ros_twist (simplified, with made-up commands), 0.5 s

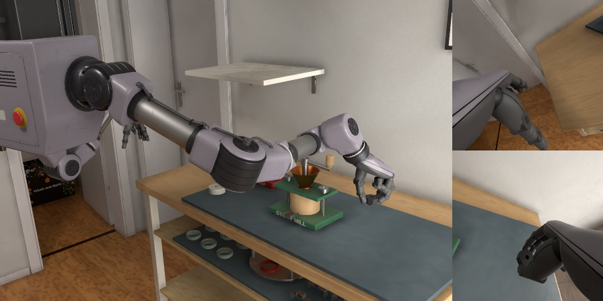R 459 -685 148, 0 2 -100, 73 -68 -2, 27, tips 15 25 124, 22 68 126, 5 67 125, -12 43 55, -28 40 51. L 556 282 150, 0 0 -100, -100 0 0, 96, tips 15 12 123, 26 -105 124, 5 -106 125, -16 -106 122, -40 -102 103. Base. Camera -636 -1011 641, 77 55 -30, 57 -82 -5

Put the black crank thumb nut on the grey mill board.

right_twist: {linear: {x: -0.043, y: -0.057, z: -0.148}, angular: {x: 0.02, y: -0.01, z: -0.37}}
right_gripper: {position: 0.012}
right_thumb: {thumb_x: 0.000, thumb_y: 0.000, thumb_z: 0.000}
right_index: {index_x: 0.000, index_y: 0.000, index_z: 0.000}
right_middle: {middle_x: 0.000, middle_y: 0.000, middle_z: 0.000}
right_ring: {ring_x: 0.000, ring_y: 0.000, ring_z: 0.000}
right_little: {little_x: 0.000, little_y: 0.000, little_z: 0.000}
left_twist: {linear: {x: 0.000, y: 0.000, z: 0.000}, angular: {x: 0.00, y: 0.00, z: 0.00}}
left_gripper: {position: 0.096}
left_thumb: {thumb_x: 0.000, thumb_y: 0.000, thumb_z: 0.000}
left_index: {index_x: 0.000, index_y: 0.000, index_z: 0.000}
left_middle: {middle_x: 0.000, middle_y: 0.000, middle_z: 0.000}
left_ring: {ring_x: 0.000, ring_y: 0.000, ring_z: 0.000}
left_little: {little_x: 0.000, little_y: 0.000, little_z: 0.000}
cmd_vel: {linear: {x: 0.000, y: 0.000}, angular: {z: 0.000}}
